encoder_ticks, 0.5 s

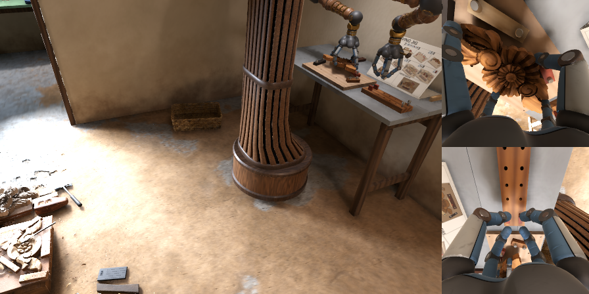R joints 77 87 -122 130 65 -68 -77, 447 -368 142, 0 0 -100, -71 70 0, 33, tips 0 -26 179, 26 0 178, 0 26 179, -26 0 179. L joints 27 66 -110 115 60 -84 -87, 469 -19 96, -1 1 -100, 100 0 -1, 109, tips 0 63 179, 130 2 170, 0 -65 179, -119 1 175. Torso joints 464. Base. Camera -1059 -1568 808, 31 75 -58, 93 -37 1
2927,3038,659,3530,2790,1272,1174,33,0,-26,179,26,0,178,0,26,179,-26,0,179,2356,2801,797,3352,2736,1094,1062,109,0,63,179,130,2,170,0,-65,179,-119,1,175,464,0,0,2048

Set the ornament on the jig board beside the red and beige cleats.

2927,3037,659,3529,2790,1273,1173,33,0,-26,179,26,0,179,0,27,179,-26,0,179,2360,2789,782,3340,2715,1110,1059,94,0,39,173,122,0,174,3,-28,169,-116,0,177,464,0,0,2048
